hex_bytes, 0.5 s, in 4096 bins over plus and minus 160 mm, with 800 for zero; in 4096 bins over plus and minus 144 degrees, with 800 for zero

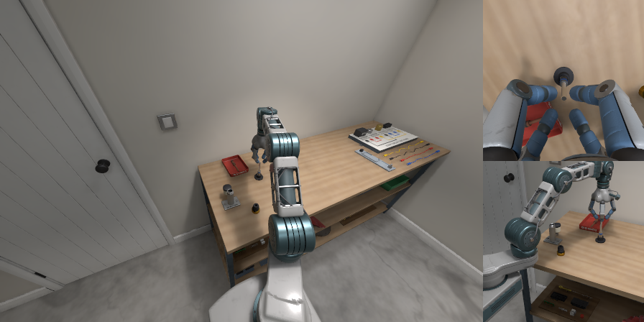R 110 565 729, 0 100 0, -68 0 -73, 32, tips 0 -26 157, 26 0 158, 0 26 157, -26 0 157. Base. Camera 1572, 0 62 78, 100 0 0

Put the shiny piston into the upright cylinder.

7FC80AAE3800800800CC4800800800800800800800800800800800800800800800
